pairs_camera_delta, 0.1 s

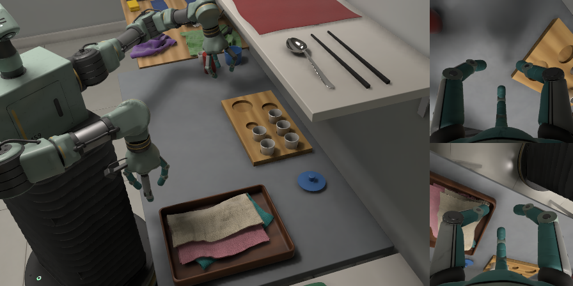R -174 119 1088, 6 76 65, -17 -63 76, 50, tips 0 -33 147, 29 16 146, -29 17 146. L 24 -278 1541, 23 73 65, 96 -4 -29, 60, tips 0 38 146, 33 -19 147, -33 -19 147. Base. Camera 899, -6 -76 -65

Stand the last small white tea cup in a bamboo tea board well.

R: position x=+0 y=+0 z=+0 grip=+1 thumb thumb_x=+0 thumb_y=+0 thumb_z=+0 index index_x=+0 index_y=+0 index_z=+0 middle middle_x=+0 middle_y=+0 middle_z=+0 | L: position x=-22 y=-37 z=+42 rotation rx=+0.7 ry=-0.7 rz=-0.6 grip=+1 thumb thumb_x=+0 thumb_y=+0 thumb_z=+0 index index_x=+0 index_y=+0 index_z=+0 middle middle_x=+1 middle_y=+0 middle_z=+0 | base forward=+0 left=+0 turn_left=+0.0
